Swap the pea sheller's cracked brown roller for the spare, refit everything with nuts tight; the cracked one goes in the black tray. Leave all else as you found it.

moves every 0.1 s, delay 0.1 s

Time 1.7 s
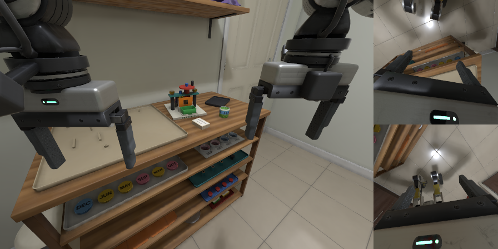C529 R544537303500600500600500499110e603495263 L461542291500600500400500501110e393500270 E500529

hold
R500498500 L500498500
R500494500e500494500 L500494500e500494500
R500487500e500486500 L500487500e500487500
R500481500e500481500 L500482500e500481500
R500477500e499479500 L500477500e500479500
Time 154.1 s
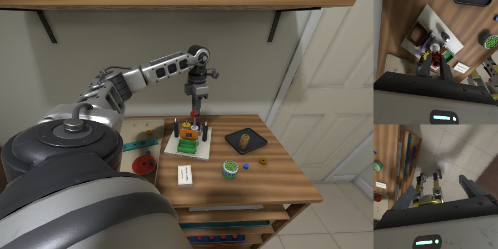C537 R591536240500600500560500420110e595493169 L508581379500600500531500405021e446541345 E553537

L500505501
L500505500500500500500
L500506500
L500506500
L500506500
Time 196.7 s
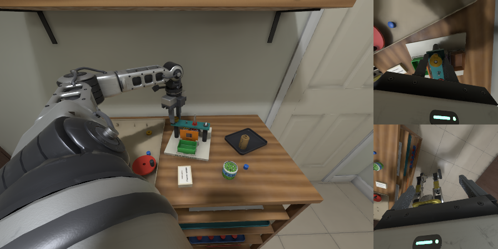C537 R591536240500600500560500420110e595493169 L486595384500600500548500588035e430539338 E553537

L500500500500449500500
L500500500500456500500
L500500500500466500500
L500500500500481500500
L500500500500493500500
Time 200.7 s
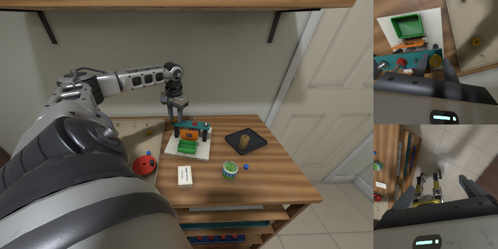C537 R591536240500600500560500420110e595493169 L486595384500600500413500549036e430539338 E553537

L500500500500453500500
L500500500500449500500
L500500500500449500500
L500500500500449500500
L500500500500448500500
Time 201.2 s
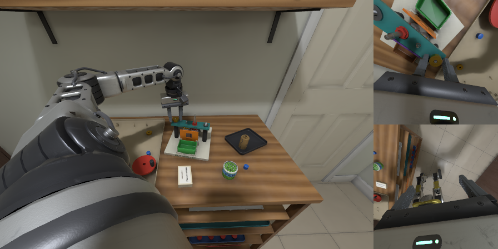C537 R591536240500600500560500420110e595493169 L486595384500600500407500463036e430539338 E553537

L500500500500448500500
L500500500500449500500
L500500500500449500500
L500500500500449500500
L500500500500449500500
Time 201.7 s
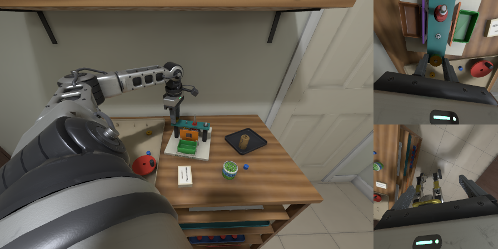C537 R591536240500600500560500420110e595493169 L486595384500600500478500403036e430539338 E553537

L500500500500449500500
L500500500500449500500
L500500500500448500500
L500500500500448500500
L500500500500449500500e499495501
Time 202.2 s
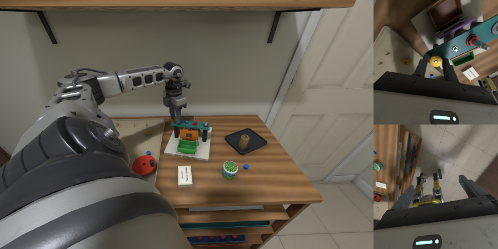C537 R591536240500600500560500420110e595493169 L486595384500600500567500426036e430540338 E553537

L500500500500449500500
L500500500501449500500
L500500500500449500500
L500500500500449500500
L500500500500448500500
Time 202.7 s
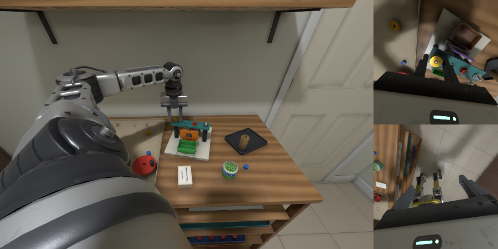C537 R591536240500600500560500420110e595493169 L486595384500600500599500513036e430538338 E553537

L500500500500448500500
L500500500500449500500
L500500500499451500500
L500500500499457500500
L500500500500467500500
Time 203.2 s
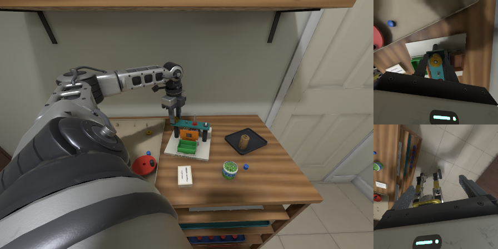C537 R591536240500600500560500420110e595493169 L486595384500600500548500588036e430538338 E553537

L500500499500482500500
L500500500500494500500
hold
hold
L500500500500513500464
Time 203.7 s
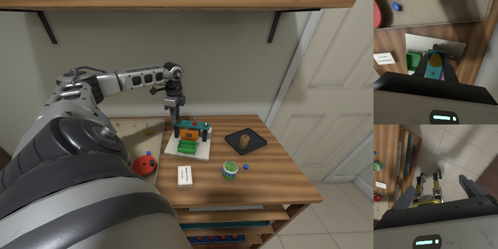C537 R591536240500600500560500420110e595493169 L486596384500600500526500597036e430538338 E553537

L500500500500528500500
L500500500500541500500
L500500500500549500500
L500500500500553500500
L500500500500554500500
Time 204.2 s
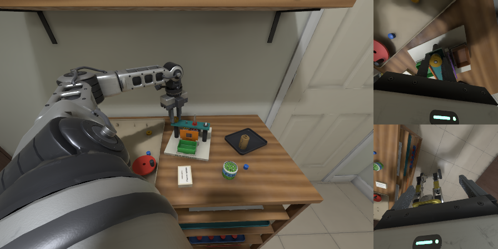C537 R591536240500600500560500420110e595493169 L486596384500600500580500560029e430539338 E553537

L500500500500553500500
L500500500500553500500
L500500499500554500500
L500500499500554500500
L499500500500554500500
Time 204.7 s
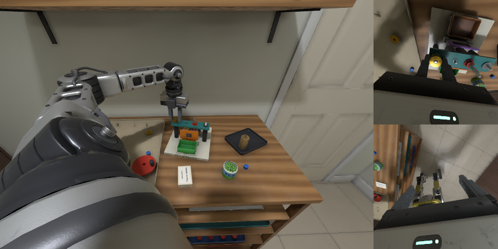C537 R591536240500600500560500420110e595493169 L486596384500600500597500474029e430539338 E553537

L499500500500554500500
L499500500500553500500
L499500500500552500500
L499500500500545500500
L499500500500536500500
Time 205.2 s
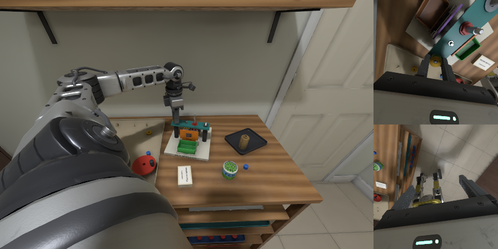C537 R591536240500600500560500420110e595493169 L486596384500600500522500402029e430539338 E553537

L499500500500529500500
L499500500500526500500
L499500500500525500500
L499500500500525500500
L499500500500525500500
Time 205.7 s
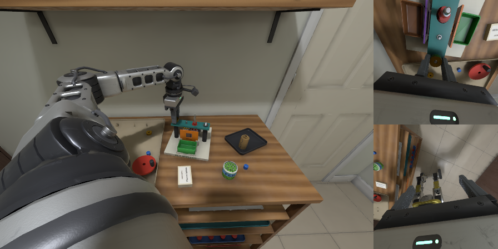C537 R591536240500600500560500420110e595493169 L486596384500600500469500405029e430539338 E553537

L499500500500525500500
L499500500500525500500
L499500500500524500500
L499500501500519500500
L500500500500493500500
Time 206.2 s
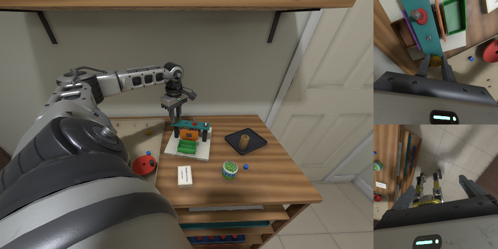C537 R591536240500600500560500420110e595493169 L486596384500600500431500427029e430539338 E553537

hold
hold
hold
hold
L500500500500505500500
L500500500500511500500
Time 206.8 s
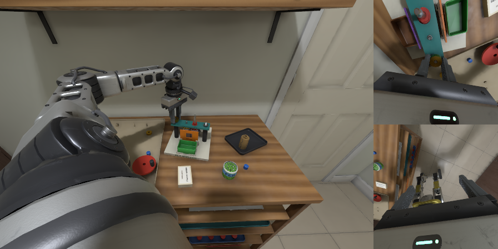C537 R591536240500600500560500420110e595493169 L486596384500600500438500422028e430539338 E553537

L500500500500513500500
L500500500500511500500
L500500500500507500500
L500500500500504500500
hold
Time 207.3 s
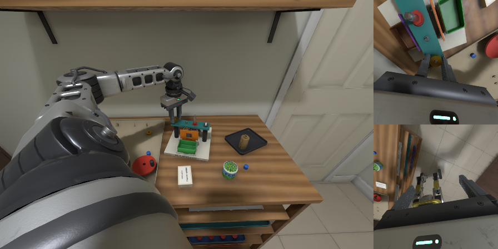C537 R591536240500600500560500420110e595493169 L486596384500600500427500432028e430539338 E553537

hold
L500500500500502500510
hold
L500500500500501500500
hold
L500496500
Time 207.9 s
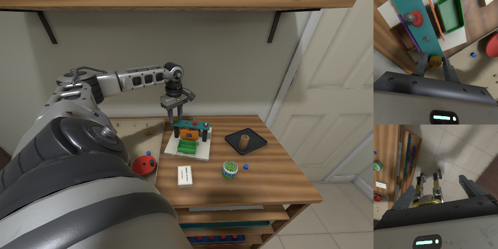C537 R591536240500600500560500420110e595493169 L486596384500600500426500433038e430539338 E553537

L500488500
L498484500500495500500
L495486501500487500500
L489492503500475500500
L481498504500463500500
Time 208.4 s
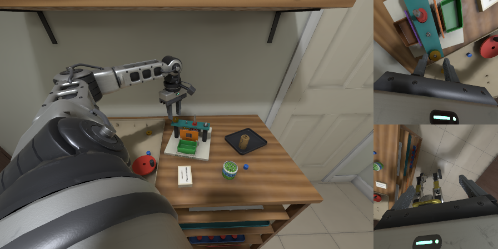C537 R591536240500600500560500420110e595493169 L484590384500600500436500423038e429537338 E553537

L475503505500457500500
L472507506500455500500
L471511506500454500500
L471513506500454500500
L472514507500454500500
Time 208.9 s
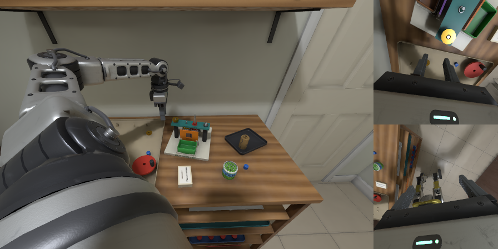C537 R591536240500600500560500420110e595493169 L472592387500600500504500400038e424527334 E553537

L473516506500454500500
L474517506500454500500
L475518505500454500500
L477520505500454500500
L479522505500455500500
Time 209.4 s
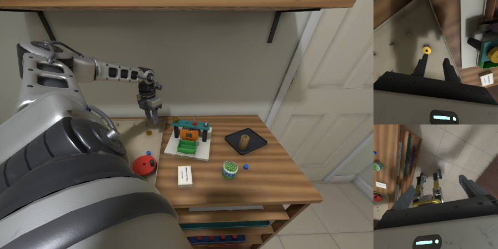C537 R591536240500600500560500420110e595493169 L457601390500600500579500439038e422522332 E553537

L484523504500460500500
L489522502500470500500
L494521501500481500500
L497519501
L500515500
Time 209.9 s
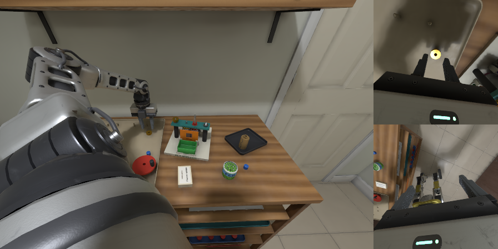C537 R591536240500600500560500420110e595493169 L449614392501600500600499500038e423525333 E553537

L500509500
L500505500
hold
hold
hold
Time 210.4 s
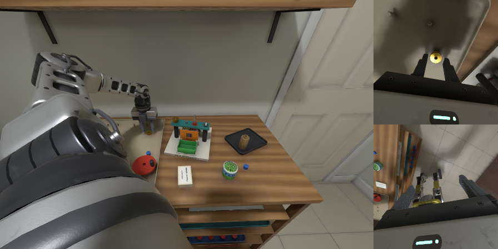C537 R591536240500600500560500420110e595493169 L449618392500600500600500500038e424528334 E553537

L500505500
L501510500
L500511500
L500507501
L500504500501500501500
L500502500
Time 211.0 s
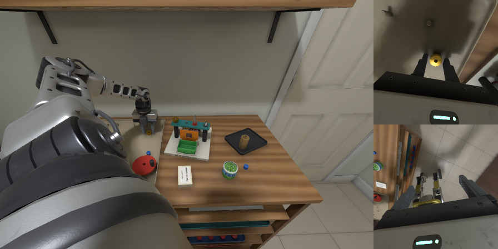C537 R591536240500600500560500420110e595493169 L449622392500600500600500500038e425530335 E553537

hold
hold
L500500500500500499461
hold
hold
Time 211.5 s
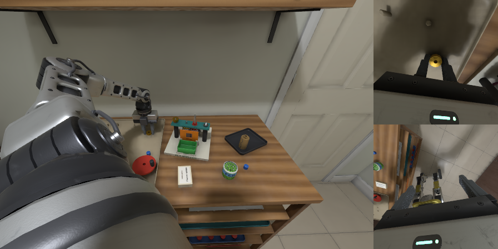C537 R591536240500600500560500420110e595493169 L449623392500600500600500500029e425530335 E553537

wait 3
L500498500
L500496500
L501492500
L501486500500499500500
L505474499500495500500
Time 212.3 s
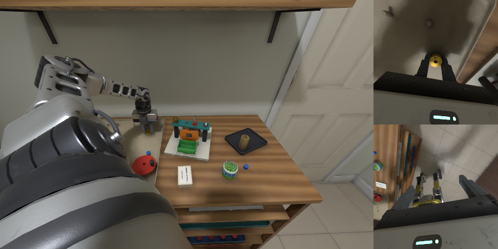C537 R591536240500600500560500420110e595493169 L449621392500600500600500500029e424529334 E553537

L511462498500490500500
L519458496499485500500e495487494
L526460494499480500500
L533464493500478500500
L537467492500477500500
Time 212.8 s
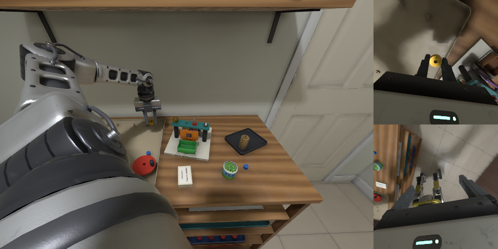C537 R591536240500600500560500420110e595493169 L457602390500600500598500522029e422522332 E553537

L540471491500477500500
L542475491499477500500
L544477491499477500500
L545479491500477500500
L545483491500477500500
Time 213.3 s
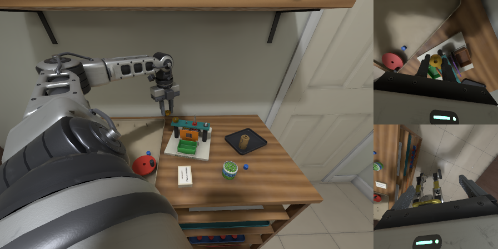C537 R591537240500600500560500420110e595493169 L479586385500600500580500560029e427533336 E553537

L546485490500477500500e539534515
L548488489500478500500e540518514
L549492489500478500500e539508512
L548501490500477500500e536501510
L545509491500478499500e530499507
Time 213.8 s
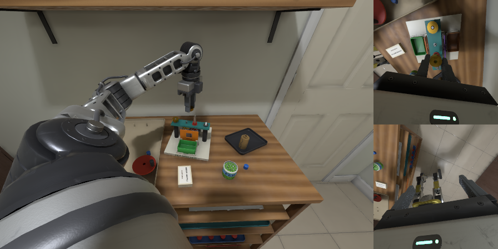C537 R591536240500600500560500420110e595493169 L502579381500600500551500586029e447548344 E553537

L533518493500482499500e522503504
L520524496500488500500
L509522498500494500500
L502515499
L500509500
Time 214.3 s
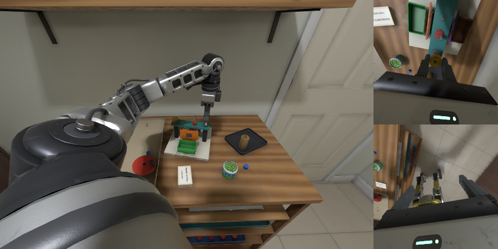C537 R591536240500600500560500420110e595493169 L520588377499600500521500598029e458550346 E553537

L500505501
hold
hold
hold
L499501499
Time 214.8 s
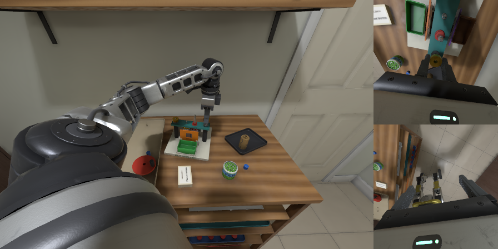C537 R591536240500600500560500420110e595493169 L520591377500600500521500598029e457551346 E553537

L499503499
L499505500
L499506500
L499506500
L500505500
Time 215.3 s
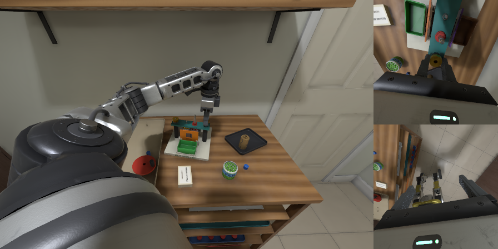C537 R591536240500600500560500420110e595493169 L520593377500600500521500598029e457552345 E553537

L500505500
hold
hold
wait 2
L499501500500502500500
L499501500500513500500
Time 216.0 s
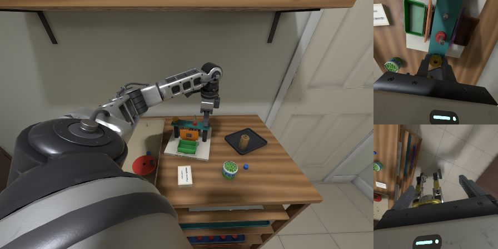C537 R591536240500600500560500420110e595493169 L520594377500600500522500598029e457552345 E553537

L499501500500527500500
L499501500500540500500
L499501500500550500500
L499501500500554500500
L499501500500554500500
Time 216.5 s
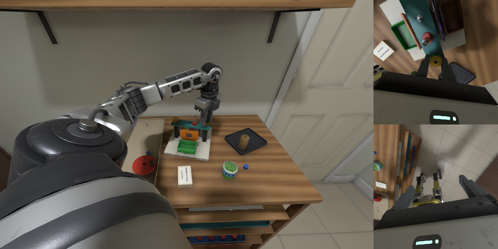C537 R591536240500600500560500420110e595493169 L520594377500600500577500564029e456551346 E553537

L499501500500555500500
L499501500500555500500
L499501500500555500500
L499501500500555500500
L499501500500554500500
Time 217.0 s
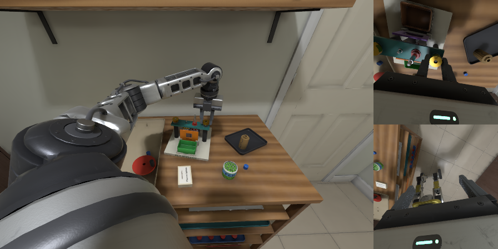C537 R591536240500600500560500420110e595493169 L520594377500600500595500468029e456550346 E553537

L498501500500554500500
L498501500500555501500
L498501500500555501500
L498501500500554501500
L498500500500554501500
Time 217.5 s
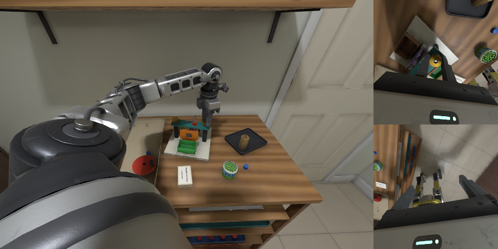C537 R591536240500600500560500420110e595493169 L520595377500600500523500403029e455549346 E553537

L498500500500555501500
L498500500500555501500
L498500500500555500500
L498500501500555500500
L498500501501554501500
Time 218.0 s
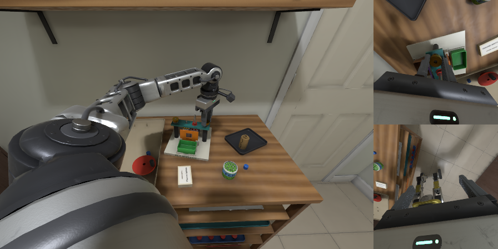C537 R591536240500600500560500420110e595493169 L520595377501600500429500429029e455548346 E553537

L498500501501554501500
L498500501500555500500
L498500501500555500500
L499500501500554501500
L499500501500553501500
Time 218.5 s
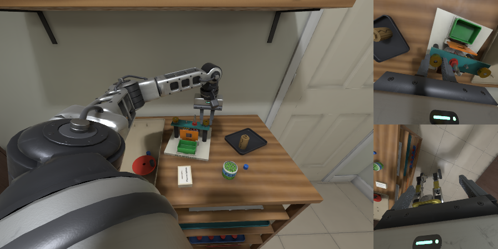C537 R591536240500600500560500420110e595493169 L520595377500600500401500513029e455547346 E553537

L499500501501546500500
L499500501501532500510
L499500501500506500507
L500500500500480500500
L500500500500462500500
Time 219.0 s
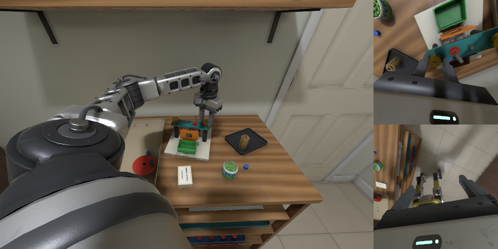C537 R591536240500600500560500420110e595493169 L520595377500600500425500566036e455546346 E553537

L500500500500452500500
L500500500500447500500
L501500500500447500500
L500500500500447500500
L500500500500447500500
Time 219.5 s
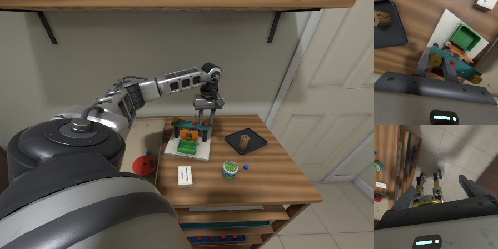C537 R591536240500600500560500420110e595493169 L520595377500600500402500480036e455547346 E553537

L500500500500447500500
L500500500500447500500
L500500500500447500500
L500500500500447500500
L500500500500447500500
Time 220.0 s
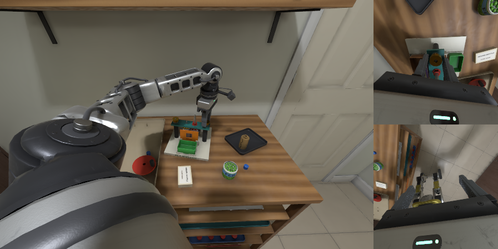C537 R591536240500600500560500420110e595493169 L520595377500600500463500407036e455548346 E553537

L500500500501447500500e498498500
L500500500501447500500
L500500500500447499500
L500500500500447499500
L500500500500447500500
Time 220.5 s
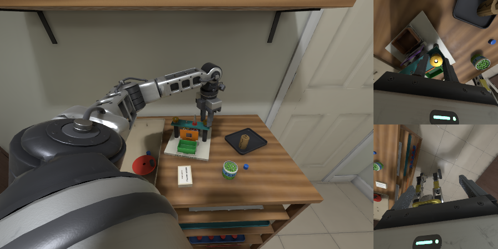C537 R591536240500600500560500420110e595493169 L520594377500600500550500413036e455548346 E553537

L500500500500447500500
L500500500500447500500
L500500500500447500500
L500500500500447500500
L500500500500447500500
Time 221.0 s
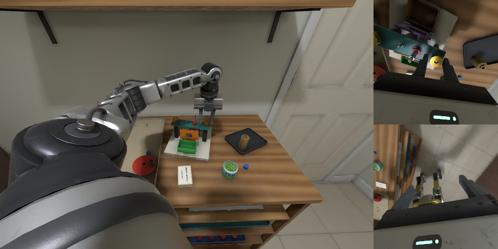C537 R591536240500600500560500420110e595493169 L520594377500600500600500495036e456550346 E553537

L500500500500447500500
L500500500500447500500
L500500500500447500500
L500500500500447500500
L500500500500449500500
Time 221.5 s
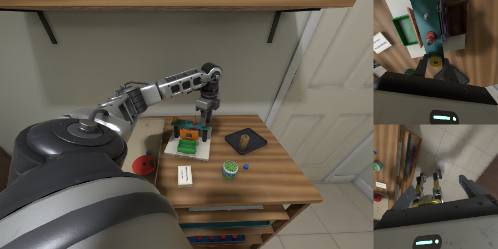C537 R591536240500600500560500420110e595493169 L520594377500600500558500581036e456551345 E553537

L500500500500456500500
L500500500500466499500
L500500500500481500500
hold
L500500500500499500500
